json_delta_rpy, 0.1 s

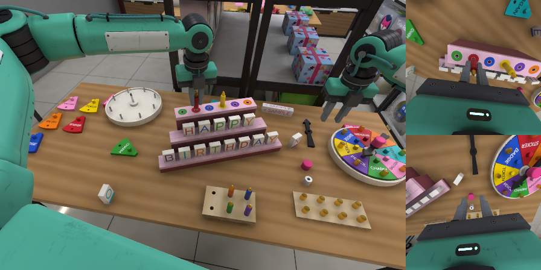R 670 -210 981, 0 -1 -100, 16 -99 1, 30. L 607 200 993, 2 3 -100, 51 -86 -2, 15. Base. Camera 132 24 1389, 64 21 -74, 31 -95 0

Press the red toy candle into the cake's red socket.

{"left": {"position": {"x": -0.2, "y": 0.4, "z": -1.5}, "grip": 0.00}}
